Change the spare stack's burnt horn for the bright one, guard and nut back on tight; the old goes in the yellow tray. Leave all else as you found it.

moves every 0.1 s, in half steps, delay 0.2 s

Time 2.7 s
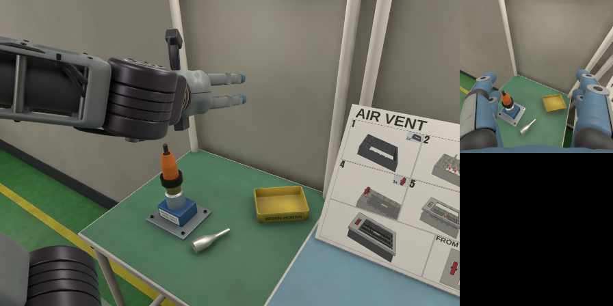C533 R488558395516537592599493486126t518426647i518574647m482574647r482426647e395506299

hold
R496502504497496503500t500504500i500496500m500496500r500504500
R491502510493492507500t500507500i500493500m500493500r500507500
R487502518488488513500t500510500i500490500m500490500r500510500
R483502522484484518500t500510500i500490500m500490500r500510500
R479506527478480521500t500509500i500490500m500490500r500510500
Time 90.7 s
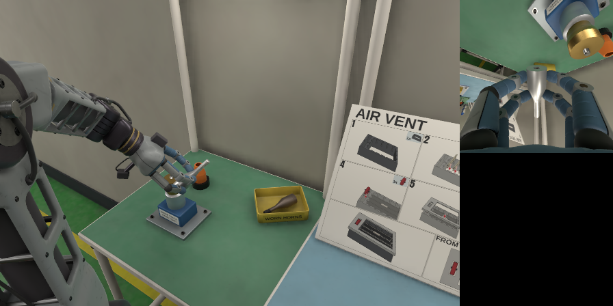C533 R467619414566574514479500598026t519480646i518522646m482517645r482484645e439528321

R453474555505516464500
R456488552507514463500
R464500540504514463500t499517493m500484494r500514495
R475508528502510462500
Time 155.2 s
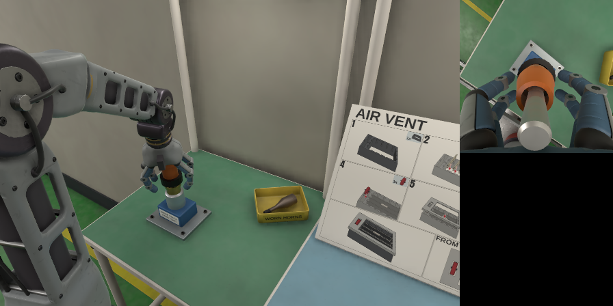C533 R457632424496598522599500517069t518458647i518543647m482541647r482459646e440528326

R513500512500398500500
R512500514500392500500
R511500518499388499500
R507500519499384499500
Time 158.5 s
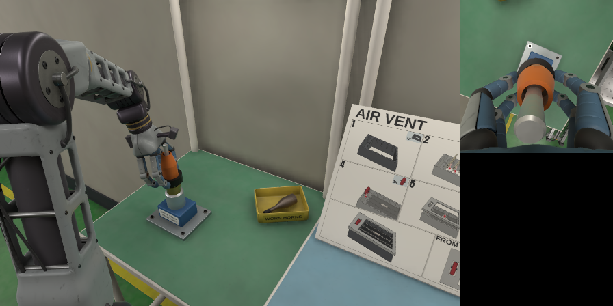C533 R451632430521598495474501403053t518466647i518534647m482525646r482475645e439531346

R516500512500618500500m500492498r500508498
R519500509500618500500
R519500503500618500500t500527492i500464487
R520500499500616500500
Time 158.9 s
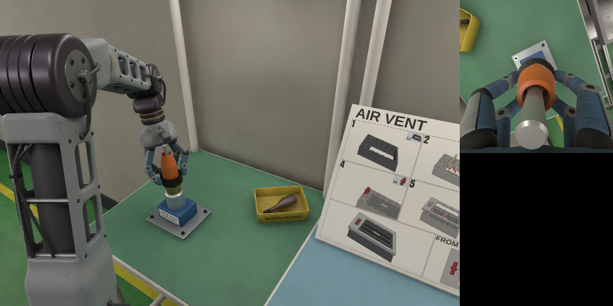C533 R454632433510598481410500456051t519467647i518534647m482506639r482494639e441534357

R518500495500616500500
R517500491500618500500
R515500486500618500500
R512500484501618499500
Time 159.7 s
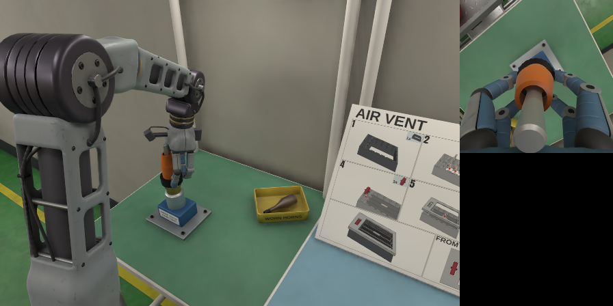C533 R461632430479598495482501598051t518467647i518533647m482506640r482494640e447531347

R489502482500614500500
R486502482501612499500
R485502487501606499500
R482502490501600499500
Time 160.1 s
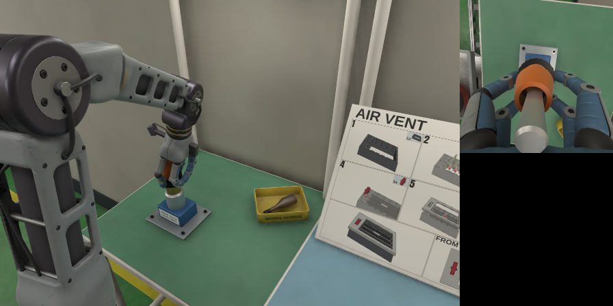C533 R460632426481598511554501584051t518467647i518534647m482506640r482494640e444529338

R483502495501594499500
R483502498501588499500
R484502499501586499500
R485502502500586500500
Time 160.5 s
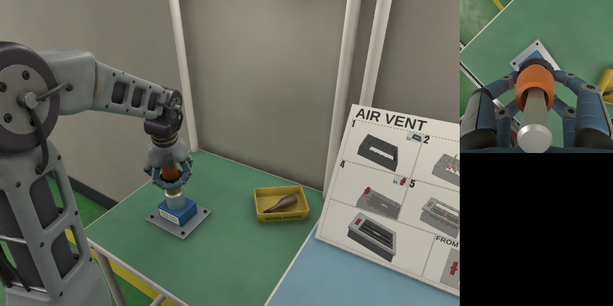C533 R457632424494598521597501525051t519467647i518534647m482506640r482494640e440528328

R485502505500588500500
R486502506500588500500
R486502509501590499500
R489500512500594500500
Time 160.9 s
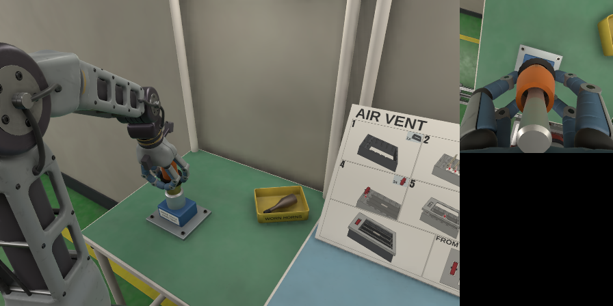C533 R454632425507598520593501462051t519467647i518534647m482506640r482494640e439528327

R489500515500600500500
R494500513500580500500
R497500506500540500500
Ri501463488m500494497
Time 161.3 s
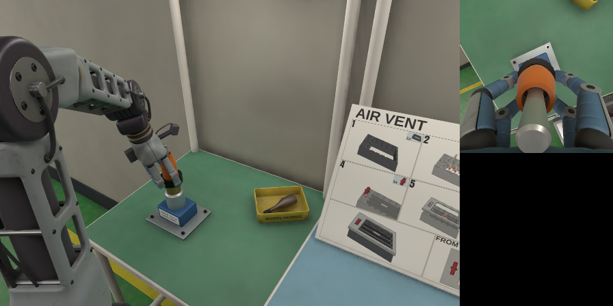C533 R452632427519598511548500412051t519467647i518534647m482506640r482494640e439529334

Ri501463488
Ri501463487
Rt500514497i501481496m500497499r500503499
R501500499500496500500t499500500i500499500m500500501r500501500
R501500499500494500500t500499500i500501500m500501500r500499500
R501500499500494500500
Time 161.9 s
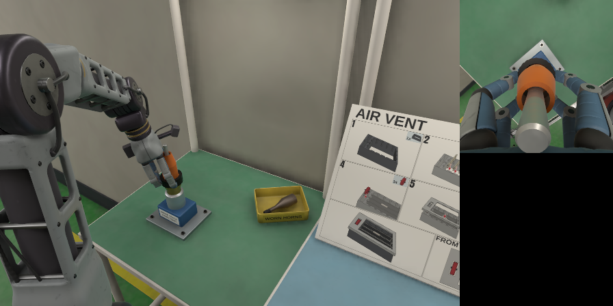C533 R451632427520598507532500405051t519467647i518534647m482506640r482494640e439529337

R500500500500494500500t501500500m500501500r500499500
R500500500500494500500i500501500m500501500r500499500
R501502496500474500500t500496500i500504500m500506501r500495501
R507502490500436500500t499491500i500509500m500517504r500483504
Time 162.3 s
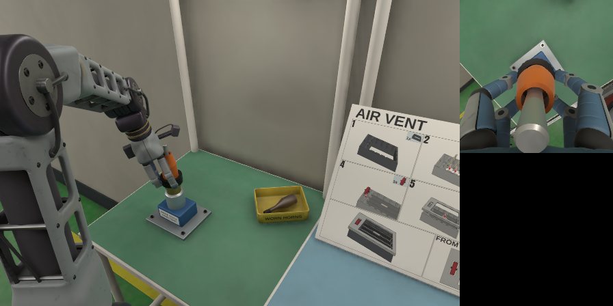C533 R452632427520598508536501407056t519465647i518536647m482507641r482492640e439529336

R509500487500410500500t499489499i500511499m500526505r500474505
R512500487500406500500t500494500i500507500m500527505r500473505
R512500489500410500500t500499500i500502500
R514500494499412499500t500502500i500498500m500511501r500489501
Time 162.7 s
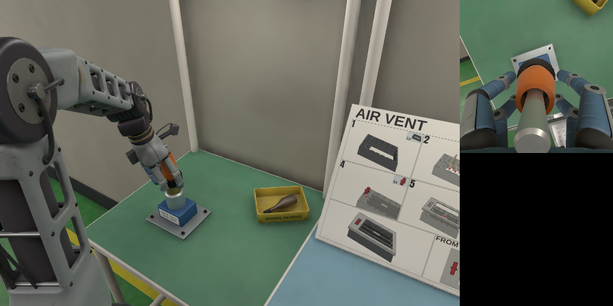C533 R453632425514598517575501434074t518455647i518545647m482526645r482474645e439528328

R514500496499412499500t500503500i500497500
R515500498500412500500t500503500i500497500
R516500501500412500500i500497500
R516500503500412500500
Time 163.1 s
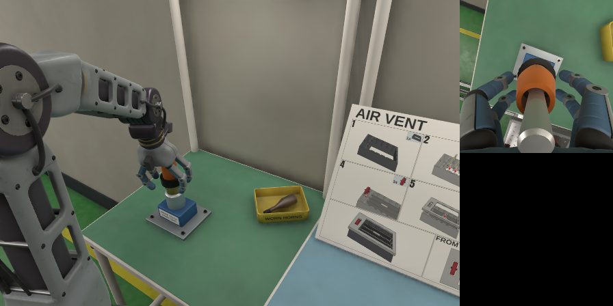C533 R455632424503598521599500485073t518456647i518545647m482540647r482460647e440528326

R515500508500408500500
R515500511500402500500
R515500513499394499500
R512500516499390499500
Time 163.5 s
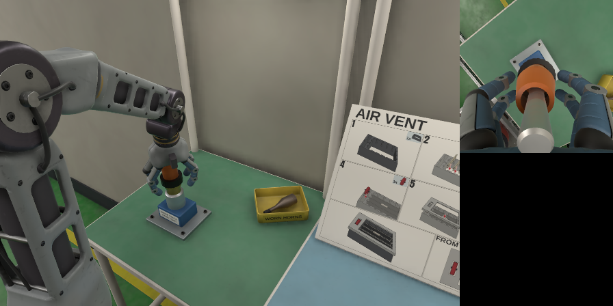C533 R459632425487598518583500556068t518458647i518542647m482541647r482459647e442529333

R507500519500386500500
R504500520500382500500
R500500521500382500500
R497500521500382500500
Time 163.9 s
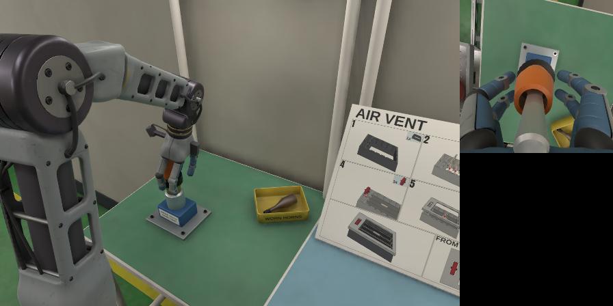C533 R460632428478598503515500599068t518458647i518542647m482541647r482459647e447531345

R491500519500382500500
R488498516499382499500
R485500514499384499500
R482500511500384500500
